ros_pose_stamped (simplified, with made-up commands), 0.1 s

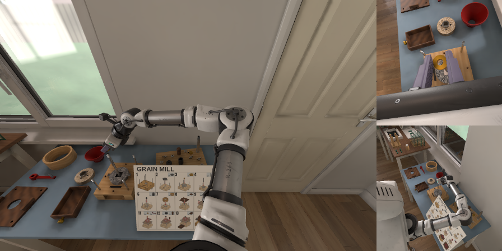R 594 453 292, -12 70 -71, 98 18 0, 23. Base. Camera 256 16 722, 79 15 -60, 18 -98 0
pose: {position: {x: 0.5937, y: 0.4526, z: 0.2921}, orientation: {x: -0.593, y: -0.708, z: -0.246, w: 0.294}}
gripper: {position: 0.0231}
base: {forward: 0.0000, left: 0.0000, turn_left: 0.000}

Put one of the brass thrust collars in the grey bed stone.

pose: {position: {x: 0.5902, y: 0.4592, z: 0.2807}, orientation: {x: -0.593, y: -0.707, z: -0.248, w: 0.295}}
gripper: {position: 0.0000}
base: {forward: 0.0000, left: 0.0001, turn_left: 0.000}
